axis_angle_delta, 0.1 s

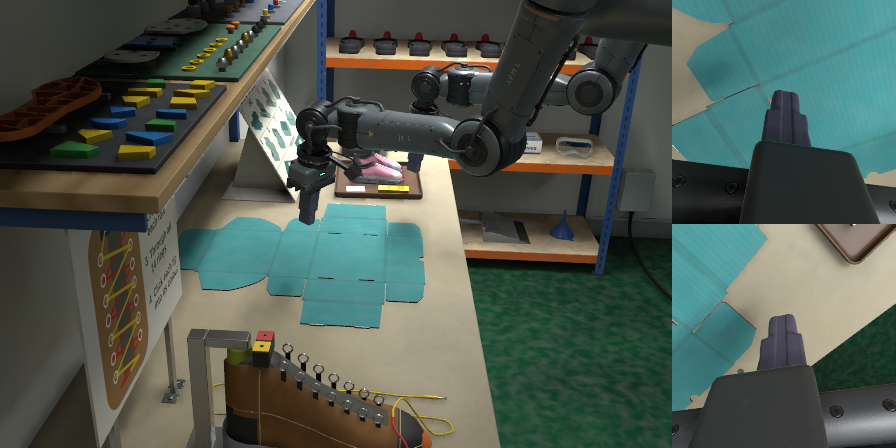R 538 -176 124, 13 0 -99, 0 -100 0, 0. L 538 222 124, 14 0 -99, 0 -100 0, 0. Base. Camera -366 1280 739, 56 -72 -41, -78 -62 1

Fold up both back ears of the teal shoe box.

right position: 0.0 0.1 0.0; rotation: 0.82 -0.56 0.06 0.1; gripper: 0.0
left position: 0.0 0.1 0.0; rotation: 0.94 0.33 0.05 0.2; gripper: 0.0
base: 2.4 -4.5 7.0
